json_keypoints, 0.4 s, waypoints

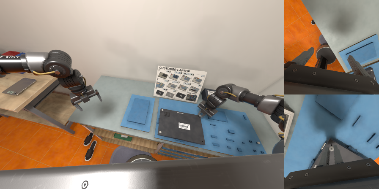R 442 -488 902, 0 0 -100, -87 -50 0, 15. L 455 296 1099, 0 0 -100, 54 -84 0, 110. Base. Camera 116 -4 1592, 63 -3 -78, -5 -100 0
{"right": {"points": [442.2, -487.7, 1022.2, 457.2, -479.0, 902.2, 427.0, -496.3, 902.2]}, "left": {"points": [454.7, 297.0, 1218.9, 489.6, 241.6, 1099.2, 419.9, 351.3, 1098.6]}, "base": [0.0, 0.0, 0.000]}

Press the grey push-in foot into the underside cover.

{"right": {"points": [442.2, -487.7, 1015.9, 456.0, -479.8, 895.9, 428.2, -495.7, 896.0]}}
